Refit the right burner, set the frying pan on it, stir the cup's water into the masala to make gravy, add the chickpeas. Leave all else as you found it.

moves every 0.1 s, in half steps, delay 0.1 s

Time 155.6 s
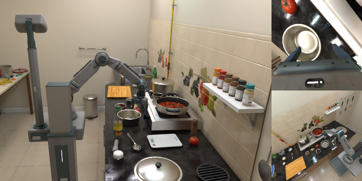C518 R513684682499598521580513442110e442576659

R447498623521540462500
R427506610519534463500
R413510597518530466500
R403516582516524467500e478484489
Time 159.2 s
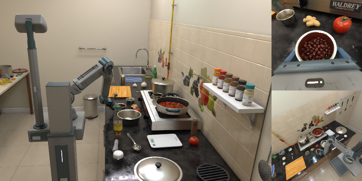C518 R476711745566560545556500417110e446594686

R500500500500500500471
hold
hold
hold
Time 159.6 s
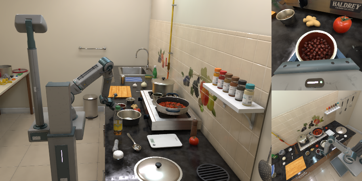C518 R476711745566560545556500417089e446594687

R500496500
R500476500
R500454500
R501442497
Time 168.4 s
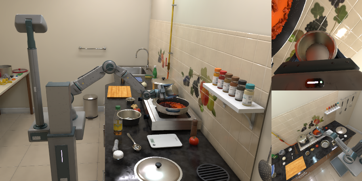C518 R581641686597488519478423560089e454595670

hold
hold
hold
hold
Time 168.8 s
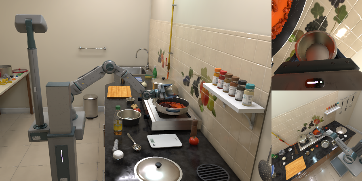C518 R581641686597488519478423560089e454595670

hold
hold
hold
hold
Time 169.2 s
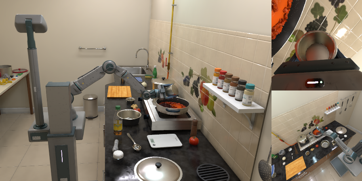C518 R581641686597488519478423560089e454595670

hold
hold
hold
R503504496508502507500
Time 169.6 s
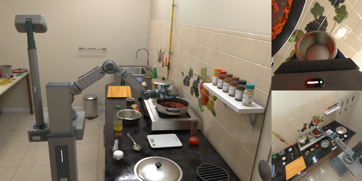C518 R581641686597488519478423560089e454595670

R506508490518504518500
R510514484528508528500
R512518480536510535500
R514526479543512543500
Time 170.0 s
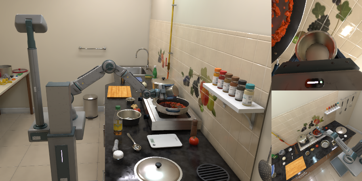C518 R582643684599496516488415552089e453593669

R515526476546514546500
R512526476547514548500
R511526478549514547500
R511526478549516547500
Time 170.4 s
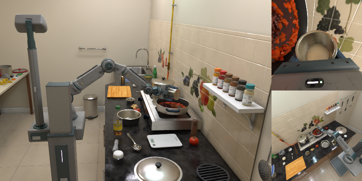C518 R585648680597523510520405522089e453590663

R510524479549516547500
R504522482551516541500
R501518479552520536500
R494512480554526530500
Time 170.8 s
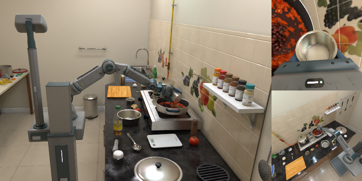C518 R587653675587548512549414485089e455592657

R487504484556532525500
R481500485555536519500
R477498482553540515500
R478496484552540513500
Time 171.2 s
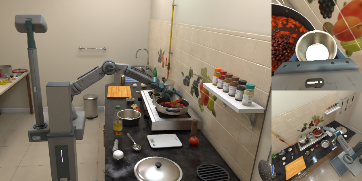C518 R585655672580558516556438445089e455591656

R477498487552540513500
R475496491551540512500
R470496500549538513500
R462492522544530511500
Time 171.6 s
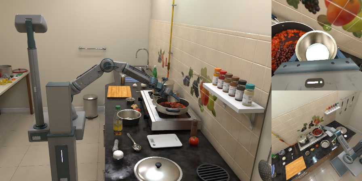C518 R581654669579559515540469413089e452587656

R456490545536520508500
R447486575524510508500
R440484601516502505500
R436480619508496503500
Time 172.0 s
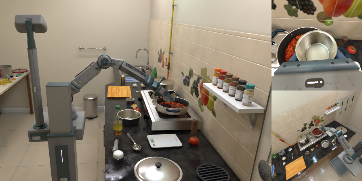C518 R572653677578560518526496404089e446581659

R437482621503492501500
R434486620500488500500
R430494620500486500500
R420506614500486500500
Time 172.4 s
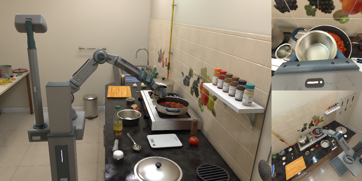C518 R559649701576560524531500405089e437576670

R412518604500488500500
R403532591500488500500
R398544580501488502500e488484481
R394554564501488502500e499488476
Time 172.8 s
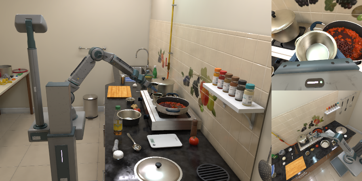C518 R542652723574560531539500408089e430572674

R392564556500488500500e505496479
R391572546500490500500e513502482
R392576536500490500500
R392580527500490500500
